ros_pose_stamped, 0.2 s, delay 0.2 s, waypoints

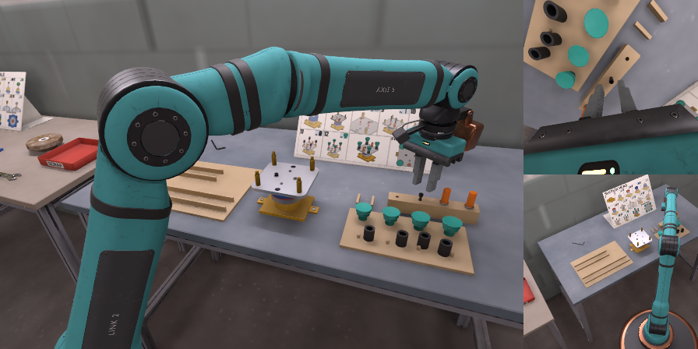R 756 -375 904, 0 0 -100, 45 89 0, 26. Camera 60 -453 1315, 68 53 -51, 58 -81 -8
pose: {position: {x: 0.7562, y: -0.3754, z: 0.9041}, orientation: {x: -0.231, y: -0.973, z: -0.002, w: 0.001}}
gripper: {position: 0.0258}

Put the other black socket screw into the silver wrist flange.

pose: {position: {x: 0.7574, y: -0.3742, z: 0.8775}, orientation: {x: -0.231, y: -0.973, z: -0.003, w: 0.001}}
